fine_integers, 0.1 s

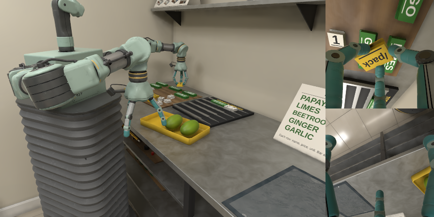R 434 -107 191, 0 0 -100, 0 100 0, 142, tips 0 -82 147, 71 41 147, -71 41 147. L 230 797 97, 0 -1 -100, -24 97 -1, 36, tips 0 25 146, 24 -13 146, -23 -13 146. Base. Camera 819 -730 523, -40 84 -36, 90 43 0
43425,-10724,19142,15,31387,-30,14210,0,-8184,14667,7071,4081,14673,-7070,4080,14674,23006,79713,9704,-3788,31173,-120,3621,0,2456,14572,2375,-1286,14627,-2335,-1304,14637,0,0,0

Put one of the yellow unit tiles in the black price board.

43743,-10890,18967,24,31431,0,14210,0,-8180,14669,7068,4079,14675,-7068,4078,14675,23353,79607,9733,-3796,31229,23,2169,0,1879,14354,1223,-794,14227,-1143,-853,14227,2461,-895,-373
